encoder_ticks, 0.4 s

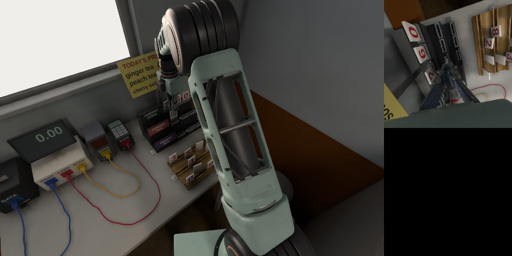R joints -21 40 -9 80 6 60 69, 588 158 132, 1 0 -100, -84 -54 0, 4. Torso joints 342. Base. Head -5 48. Camera -2 128 665, 67 -6 -74, -9 -100 0
1804,2507,1950,2959,2118,2727,2837,4,342,0,0,2048,1989,2595

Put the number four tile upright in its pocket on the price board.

1805,2520,1951,2967,2120,2706,2835,0,342,0,0,2048,1989,2595
